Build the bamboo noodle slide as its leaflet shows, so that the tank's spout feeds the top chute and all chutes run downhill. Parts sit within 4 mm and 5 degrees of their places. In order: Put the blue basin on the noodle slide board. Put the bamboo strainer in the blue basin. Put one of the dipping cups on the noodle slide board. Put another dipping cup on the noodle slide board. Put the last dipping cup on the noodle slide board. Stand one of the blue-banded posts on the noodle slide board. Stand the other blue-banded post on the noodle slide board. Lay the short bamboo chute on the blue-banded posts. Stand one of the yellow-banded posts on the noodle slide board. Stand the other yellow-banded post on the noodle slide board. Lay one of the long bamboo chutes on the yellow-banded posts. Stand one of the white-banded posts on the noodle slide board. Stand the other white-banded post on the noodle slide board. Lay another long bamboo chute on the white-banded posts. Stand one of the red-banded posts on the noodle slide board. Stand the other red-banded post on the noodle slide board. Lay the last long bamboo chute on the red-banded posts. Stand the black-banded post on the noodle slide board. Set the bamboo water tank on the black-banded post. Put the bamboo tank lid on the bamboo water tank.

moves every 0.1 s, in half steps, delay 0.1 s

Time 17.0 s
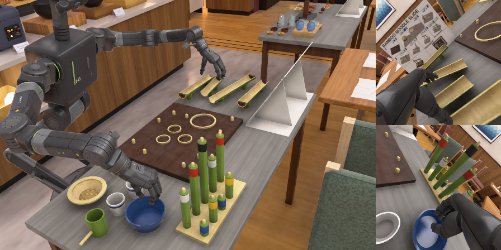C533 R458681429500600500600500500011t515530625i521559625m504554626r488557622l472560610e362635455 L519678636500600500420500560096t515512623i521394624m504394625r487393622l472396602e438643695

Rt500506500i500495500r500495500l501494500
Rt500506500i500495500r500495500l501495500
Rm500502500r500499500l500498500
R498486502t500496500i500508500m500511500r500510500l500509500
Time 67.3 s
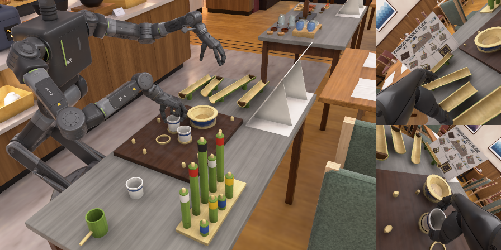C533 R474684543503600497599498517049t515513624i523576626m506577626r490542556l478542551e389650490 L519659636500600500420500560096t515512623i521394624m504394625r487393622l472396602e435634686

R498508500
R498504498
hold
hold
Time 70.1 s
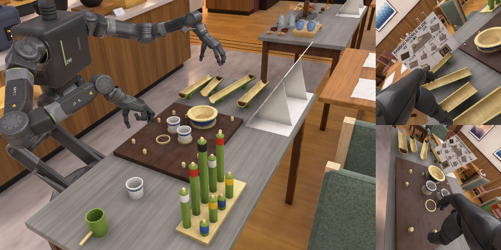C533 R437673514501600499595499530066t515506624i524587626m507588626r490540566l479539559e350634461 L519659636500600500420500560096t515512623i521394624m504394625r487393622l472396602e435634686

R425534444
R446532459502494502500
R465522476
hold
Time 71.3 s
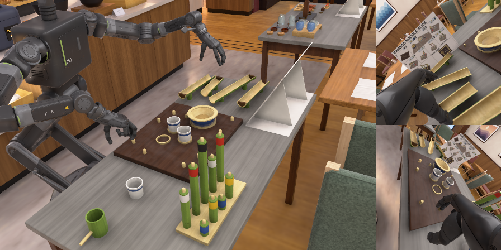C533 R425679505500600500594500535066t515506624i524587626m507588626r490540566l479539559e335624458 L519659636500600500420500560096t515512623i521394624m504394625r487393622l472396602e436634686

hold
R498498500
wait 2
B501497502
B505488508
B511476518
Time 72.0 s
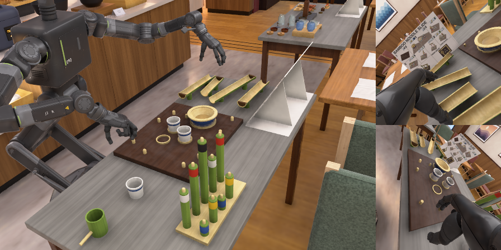C533 R425679506500600500594500535066t515506624i524587626m507588626r490540566l479539559e335624458 L519659636500600500420500560096t515512623i521394624m504394625r487393622l472396602e435634686

B517463527
B522453534
B526446540
B528442543
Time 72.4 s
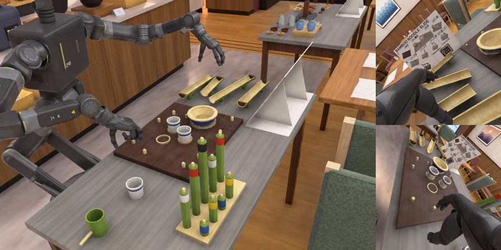C533 R435679494500600500591500542066t515506624i524587626m507588626r490540566l479539559e352624436 L518659632500600500415500553096t515512623i521394624m504394625r487393622l472396602e430634673

B528441544
B527443542
B523450537
B519459530
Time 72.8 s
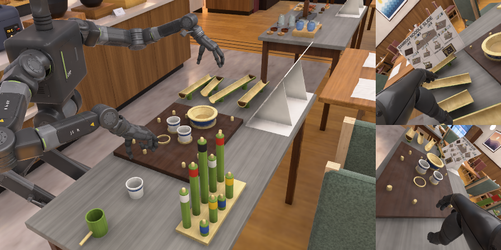C533 R450679481500600500585500552066t515506624i524587626m507588626r490540566l479539559e370624417 L517659628500600500410500543096t515512623i521394624m504394625r487393622l472396602e425634661

B514470523
B508483513
hold
hold
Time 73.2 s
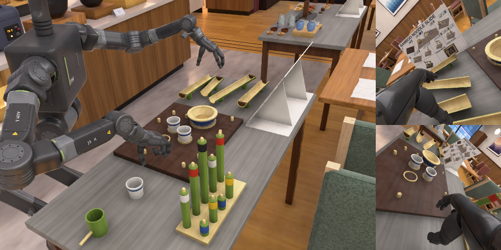C533 R460680474500600500582500558066t515506624i524587626m507588626r490540566l479539559e385624405 L517659624500600500407500537096t515512623i521394624m504394625r487393622l472396602e422634651

hold
hold
hold
hold
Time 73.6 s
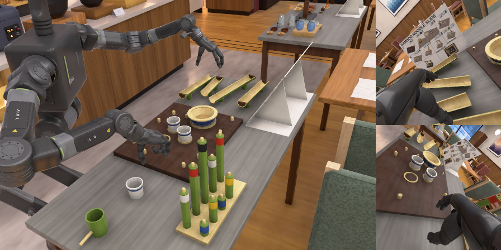C533 R459679474500600500582500558066t515506624i524587626m507588626r490540566l479539559e385624405 L516659625500600500407500537096t515512623i521394624m504394625r487393622l472396602e423634651

hold
hold
R489498484500502500500t500498500i500502500m500502500
R477498463500504500500t500497500i500503500m500503500
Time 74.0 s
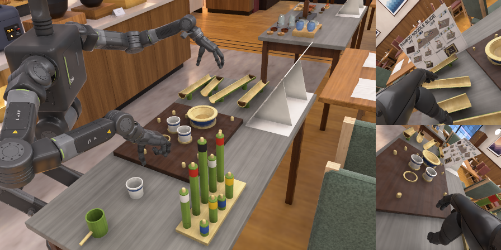C533 R459679474500600500582500558067t515506624i524587626m507588626r490540566l479539559e384623405 L517659625500600500407500537096t515512623i521394624m504394625r487393622l472396602e423634651

R457498436500506500500
R443500427500508500500
R438504423500510500500
R442510435500510500500
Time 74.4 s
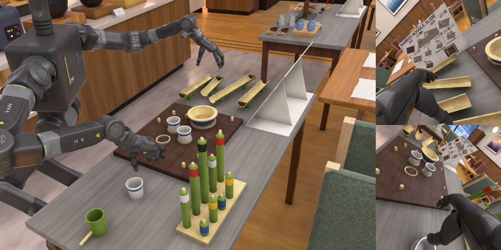C533 R453679464500600500584500555072t515503624i524590626m507590626r490540566l479539559e375611401 L517659625500600500407500537096t515512623i521394624m504394625r487393622l472396602e423634651

R457516453500508500500
R473520470500506500500
R487516486
hold
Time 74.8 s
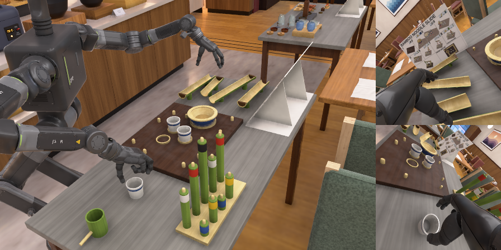C533 R444682454501600500587500550072t515503624i524590626m507590626r490540566l479539559e369596401 L516659625500600500407500537096t515512623i521394624m504394625r487393622l472396602e423634651

hold
hold
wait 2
R498506500
R498514500
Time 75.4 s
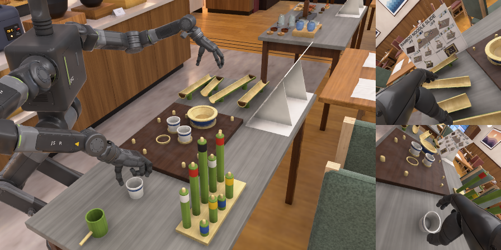C533 R444683454500600500587500550072t515503624i524590626m507590626r490540566l479539559e368596401 L516659625500600500407500537096t515512623i521394624m504394625r487393622l472396602e423634651

R498526500500500502500
R500532500t500504500i500499500m500497500
R500530502t500506500i500497500m500495500
R500520502t500506500m500495500
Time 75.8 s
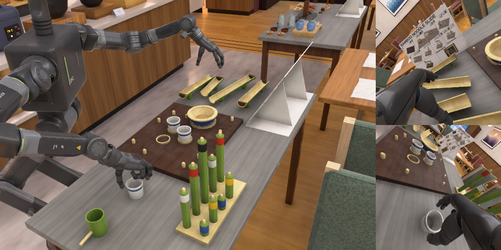C533 R444689454499600500587500550069t515505624i524590626m507589626r490540566l479539559e370600401 L516659625500600500407500537096t515512623i521394624m504394625r487393622l472396602e423634651

R498510500t500505500i500497500m500495500
Rt500505500i500497500m500495500
Rt500505500i500497500m500495500
R500498500t500499500i500496500m500495500
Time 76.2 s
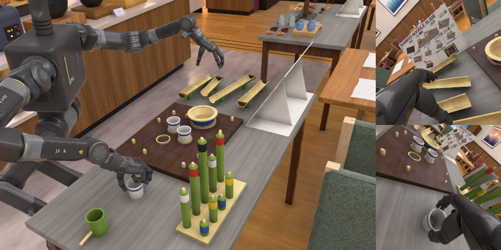C533 R444691454500600500587500550058t515511624i524586626m507582626r490540566l479539559e370601401 L516659625500600500407500537096t515512623i521394624m504394625r487393622l472396602e423634651

Rm500495500
Ri500496500m500498500
Ri500496500m500501500
R498494502i500495499
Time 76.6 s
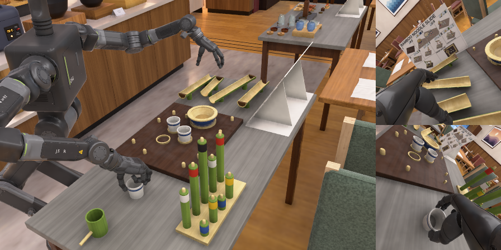C533 R444691454499600500587500550055t515510624i524581626m506578626r490540566l479539559e370601401 L517659625500600500407500537096t515512623i521394624m504394625r487393622l472396602e423634651

R501476506i500495499
R507456515i500495500
R520442543i500496500
R531444576t500506500i500500501m500498499
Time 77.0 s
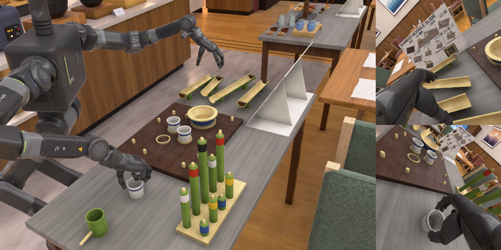C533 R444687455500600500587500549054t515509624i524577625m507580626r490540566l479539559e370600401 L516659625500600500407500537096t515512623i521394624m504394625r487393622l472396602e423634651

R540454605t501511500i500498500m500495499r500500498l500500498
R544468616t501514499i500496499m500493498r500500497
R544480626t500501500i500497499m500499500r500500501l500500501e600644539
R540486627t499502500i500495500m500496501e610636558
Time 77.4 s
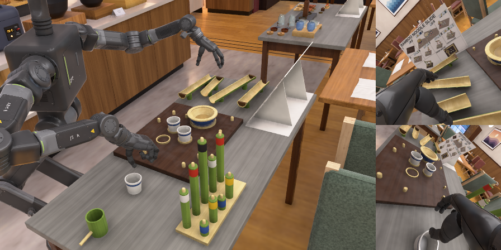C533 R452678475499600500587500549038t516520624i524572625m506574624r490540564l479539558e383623404 L516659625500600500407500537096t515512623i521394624m504394625r487393622l472396602e423634651

R535490630500502498500t499502500e615622578
R531494631500506498500t500504500m500496500
R527498631500510500500t500504500i500496500m500495500
R524502628500512500500t500504500i500496500m500495500
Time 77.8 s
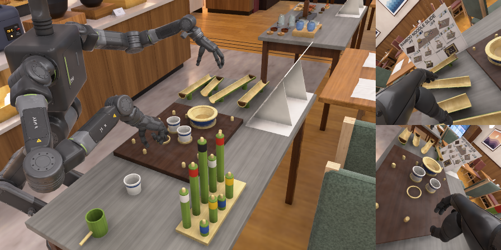C533 R459677499500600500588500547033t515522624i524568625m506571625r490540566l479539560e405645421 L517659625500600500407500537096t515512623i521394624m504394625r487393622l472396602e423634651

R518508615500510500500t500504500i500495500m500495500
R511512600500506498500t500504500i500495500m500495500
R504518570t500504500i500495500m500495500
R500522547t500504500i500495500m500495500
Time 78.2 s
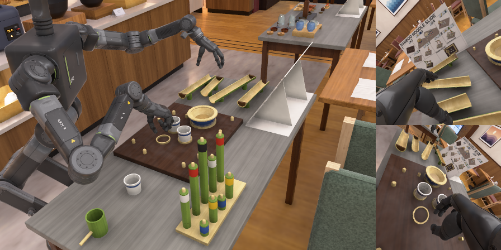C533 R463678519499600500591501542023t515526624i524563625m506565625r490540566l479539560e416654437 L517659625500600500407500537096t515512623i521394624m504394625r487393622l472396602e423634651

R499518520t500504500i500495500m500495500
Rt500504500i500495500m500495500
Rt500504500i500495500m500495500
R498498498t500504500i500495500m500495500
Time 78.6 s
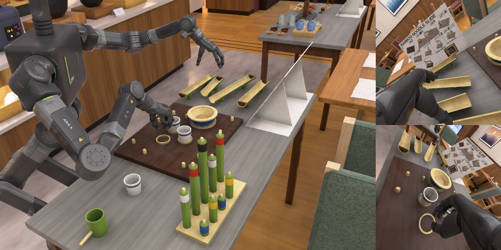C533 R463682525500600500591500542011t515531624i524556626m506558625r490540566l479539560e418657442 L517659625500600500407500537096t515512623i521394624m504394625r487393622l472396602e423634651

Rt500504500i500495500m500495500
Rt500504500m500495500
Rt500504500
Rt500504500
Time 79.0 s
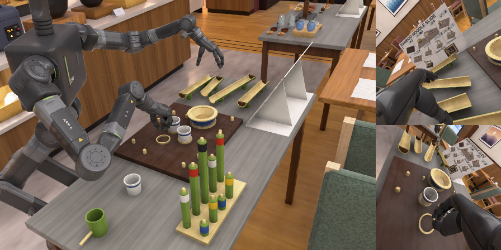C533 R463682525500600500591500542000t515536624i524551626m507552626r490540566l479539560e418657442 L517659625500600500407500537096t515512623i521394624m504394625r487393622l472396602e423634651

Rt500504500
Rt500504500
Rt500502500m500499500
Rt500505499i499497499m500497499r500500499l500500499
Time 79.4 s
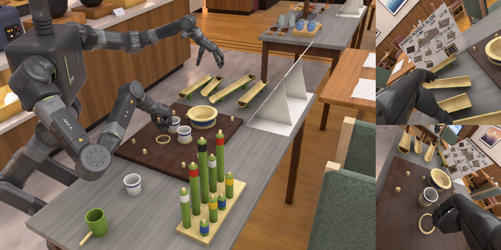C533 R463682525500600500591500542000t515540625i524551626m507551626r490540566l479539560e418657442 L517659625500600500407500537096t515512623i521394624m504394625r487393622l472396602e423634651

Rt500509497i499495498m499495498r500500497l501500497
Rt501511496i498494498m499495497
Rt501510496i499495498r500500497l501501497
R497498496t501510496r500500497l501500497
Rr500500497l500500498
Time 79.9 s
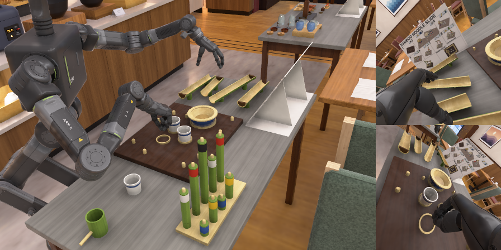C533 R463682525500600500591500542000t515542624i524549625m506549625r490540563l479540556e418657442 L517659625500600500407500537096t515512623i521394624m504394625r487393622l472396602e423634651

Ri498495498r500500497l500500498
Rr500501497l500500498
R499486496t501505498i499499499m500500499r500500499
R499466492t500488502i502515503m501516502r500500502l501500502
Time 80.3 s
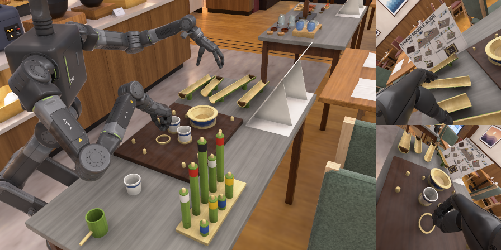C533 R463682525500600500591500542000t515542624i524550625m506549625r490540559l479540554e418657442 L517659625500600500407500537096t515512623i521394624m504394625r487393622l472396602e423634651

R497452470500504500500t500470502i503532502m501534502l500501504
R493454434500508500500t500463501i500536500m500536501r500500506l500500505e489466449
R490468398500514500500t500473499i499524498m499523499e459460418
R485486377500516500500i498512497m499511498l500499502e432456400
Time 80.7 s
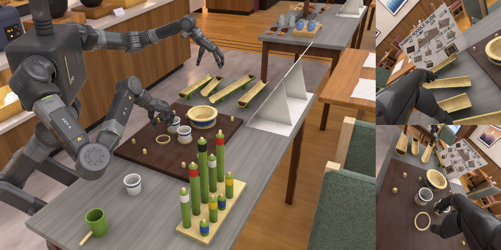C533 R463674517500600500592500539057t515512626i525583627m507584627r490540564l479540558e416651434 L517659625500600500407500537096t515512623i521394624m504394625r487393622l472396602e423634651

R479504370500518502500i499504499m500504499l500500501e409452398
R475512370500518500500
R472516373500518500500t500499500
R466520374500518500500
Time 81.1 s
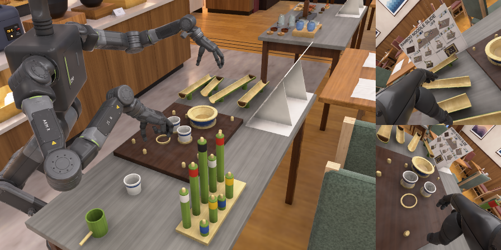C533 R459675493500600500596500528072t515504624i524590625m506590625r490540566l478539559e397640415 L517659625500600500407500537096t515512623i521394624m504394625r487393622l472396602e423634651

R460520377500520500500
R453520380498520500500
R447518392498518500500
R442516409500516500500
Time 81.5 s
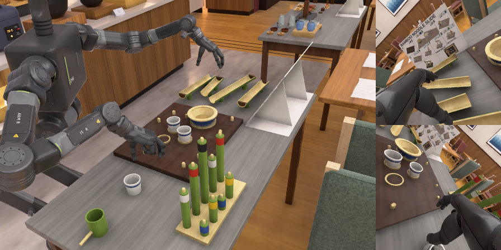C533 R451679470500600500599500516072t515503625i524590625m506590625r490540566l478539559e377618402 L517659625500600500407500537096t515512623i521394624m504394625r487393622l472396602e423634651

R444516437500512500500
R455518463500508500500
R473516482500506500500
R487510494
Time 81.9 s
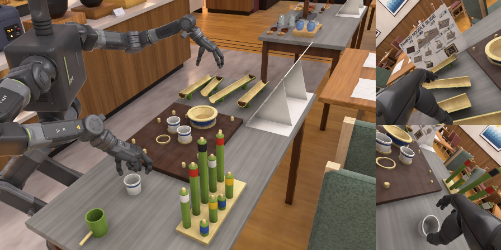C533 R442682459500600500600500509072t515503625i524590625m506590625r490540566l478539559e371600401 L516659625500600500407500537096t515512623i521394624m504394625r487393622l472396602e423634651

hold
hold
hold
hold
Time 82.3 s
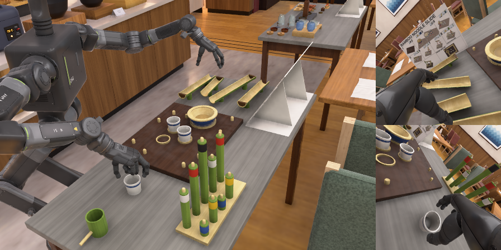C533 R441683458500600500600500508072t515503625i524590625m506590625r490540566l478539559e371600401 L516659625500600500407500537096t515512623i521394624m504394625r487393622l472396602e423634651

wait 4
R502506502
R502516502500498502500
R502528500
R500534500t500502500i500498500m500497500
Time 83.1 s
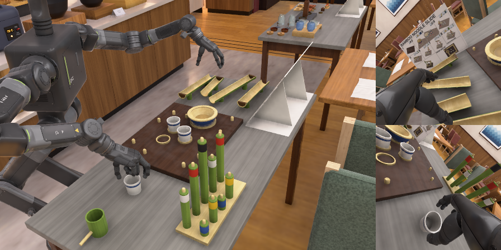C533 R441686458499600500600501508072t515503625i524590625m506590625r490540566l478539559e372603401 L516659625500600500407500537096t515512623i521394624m504394625r487393622l472396602e423634651

R498530500t500505500i500495500m500495500
R498522500m500495500
Rt500504500i500495500m500495500
Rt500504500i500495500m500495500
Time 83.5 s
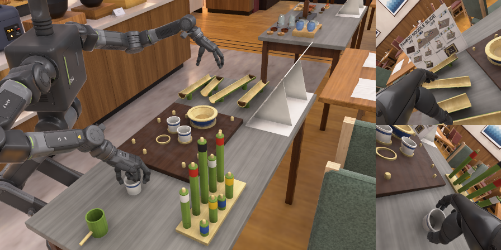C533 R441691458499600500600501508062t515508625i524585625m506585625r490540566l478539559e372607401 L516659625500600500407500537096t515512623i521394624m504394625r487393622l472396602e423634651

Rt500504500i500495500m500495500
Rt500504500i500495500m500495500
Rt500504500i500495500m500495500
Rt500504500i500495500m500495500
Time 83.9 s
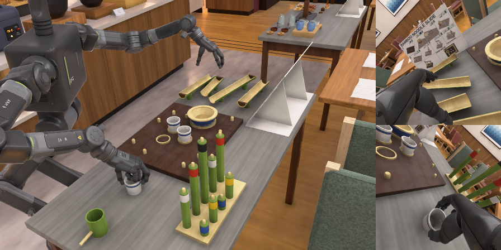C533 R441691458499600500600501508051t515512625i524578625m506578625r490540566l478539559e372607401 L516659625500600500407500537096t515512623i521394624m504394625r487393622l472396602e423634651

Rt500499500i500495500m500495500
Rt500503500i500499500m500499500
Rt500509499i499498499m500498499r500500498l501500498
Rt500515498i499497499m500497498r500500497
Rt500513499r500500497l501500497
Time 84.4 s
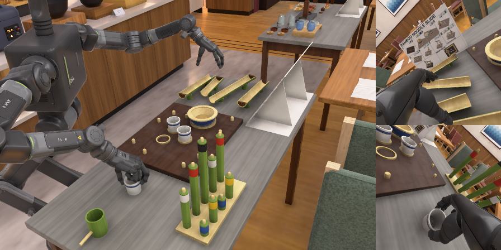C533 R441691458499600500600501508050t515512625i524577625m506577626r490540565l479539559e372607401 L516659625500600500407500537096t515512623i521394624m504394625r487393622l472396602e423634651

Ri500493500m500493499r500500497
Rt501511499r500500497l500500498
Ri499493499r500500497l500500498
hold
